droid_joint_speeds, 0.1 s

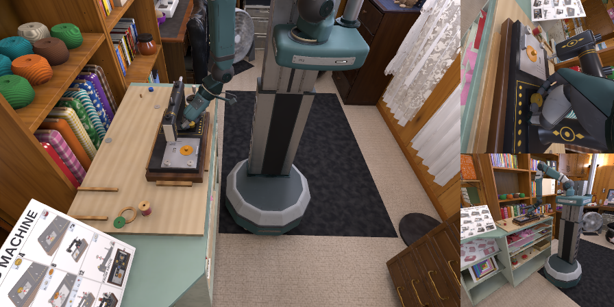R joints 65 51 130 -43 -32, 246 -409 954, -22 -27 -94, 77 -64 1, 12, tips 18 28 106, 18 65 108, 6 45 69. Torso joints 837. Base. Camera 954 -257 1606, -66 0 -75, -2 100 2

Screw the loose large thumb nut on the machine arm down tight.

[0.00, 0.00, 0.01, -0.01, 0.00, 0.82, -0.026, -0.001, 0.000, 0.022, -0.002, 0.001, 0.000, 0.000, 0.000, 0.000, 0.000, 0.000, 0.00]
